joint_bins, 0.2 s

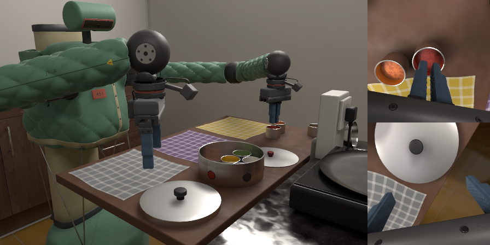R joints 95 62 -81 95 93 -103 3, 789 -471 913, 0 0 -100, 50 -87 0, 110. L joints 88 36 -79 90 88 -100 24, 860 159 848, 0 0 -100, -50 -87 0, 7. Torso joints 436. Base. Camera 1189 -959 1146, -53 81 -26, 84 54 -2

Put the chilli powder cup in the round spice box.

128 128 128 128 128 128 128 255 125 129 127 130 124 131 127 20 128 128 128 128
